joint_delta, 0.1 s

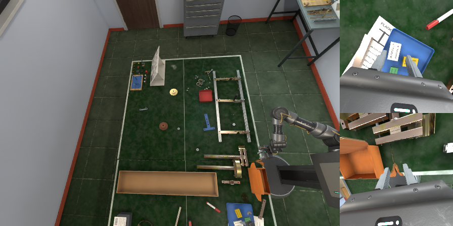R joints 92 38 -117 131 -54 -26 -6, 420 -186 123, 21 23 -95, 3 -97 -23, 36. L joints 90 38 -117 77 -50 -11 -38, 669 375 106, 37 7 -93, 21 -98 0, 52. Torso joints 759. Base. Camera 1119 -72 1584, 9 -37 -93, -99 0 -10

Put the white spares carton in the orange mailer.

R500500500499500501499500 L462484497454535503478500 B500500500
